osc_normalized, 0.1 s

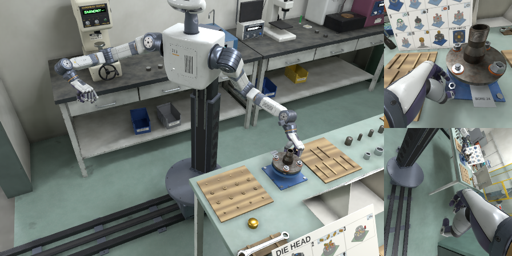R 439 -421 1018, 24 9 -97, -36 93 0, 22, tips 16 21 107, 17 72 108, 7 44 74, -10 40 66, -22 39 60. L 98 612 831, 46 -11 -88, -22 -98 1, 16, tips 15 -25 124, 15 -69 126, 7 -44 74, -10 -40 66, -21 -39 59. Base. Camera 1307 775 1906, -67 -41 -61, -52 85 -1

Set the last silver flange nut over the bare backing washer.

[0.000, 0.000, 0.000, 0.000, 0.000, 0.000, 0.54, 0.000, 0.000, 0.000, 0.000, 0.000, 0.000, 0.000, 0.000, 0.000, 0.000, 0.000, 0.000, 0.000, 0.000, 0.000, 0.001, 0.000, -0.005, 0.000, 0.000, 0.000, 0.66, 0.000, 0.000, 0.000, 0.000, 0.000, 0.000, 0.000, 0.000, 0.000, 0.000, 0.000, 0.000, 0.000, 0.000, 0.000, 0.000, 0.000, 0.000]
